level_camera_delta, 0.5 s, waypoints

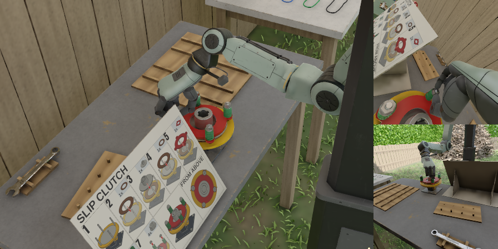R -96 1010 1093, -6 100 -1, -97 -6 -23, 8, tips 18 36 129, 24 72 130, 8 54 76, -13 52 68. Base. Camera 1149, -4 69 72, 100 6 0

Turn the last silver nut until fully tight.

R500500498499462499505t505497500i499507500m500498512r500498510 B500500500
